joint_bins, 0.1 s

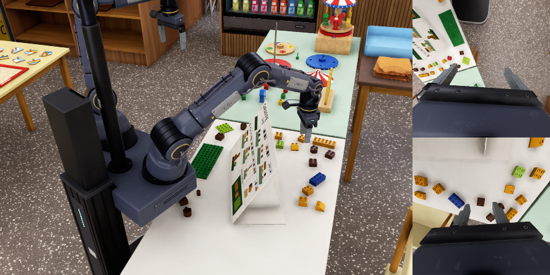R joints 12 51 -10 61 -13 62 29, 588 -384 149, -1 0 -100, 65 76 -1, 52. L joints -20 13 4 82 -19 94 24, 416 161 457, 0 0 -100, 0 100 0, 110. Torso joints 550. Base. Camera -621 -1061 1118, 57 58 -58, 69 -72 -5

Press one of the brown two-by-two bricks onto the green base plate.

132 139 127 118 131 125 134 120 128 128 128 128 128 128 128 255 128 128 128 128
